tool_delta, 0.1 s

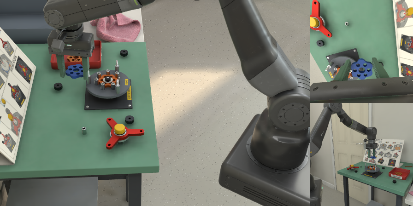R -199 738 1000, -1 100 0, -99 -1 10, 53. Base. Camera 1705, 2 64 77, 100 -3 0

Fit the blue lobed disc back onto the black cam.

R473458497501500488494 B500500500
